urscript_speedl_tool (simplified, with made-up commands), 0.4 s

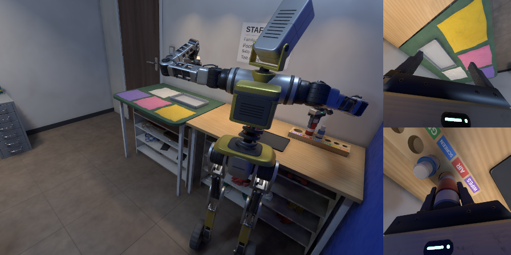R 850 544 1153, 0 100 0, -92 0 -39, 47. L 13 308 1415, -2 95 31, -100 0 -8, 110. Base. Camera 1451, 3 47 88, 100 -6 0

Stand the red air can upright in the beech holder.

right: speedl(in_tool([-0.001, -0.001, 0.025, 0.00, 0.00, 0.00]), a=5)
right: rq_move(154)
left: speedl(in_tool([0.000, 0.000, 0.000, 0.00, 0.00, 0.00]), a=5)
left: rq_move(0)
set_base([0.000, 0.000, 0.000])
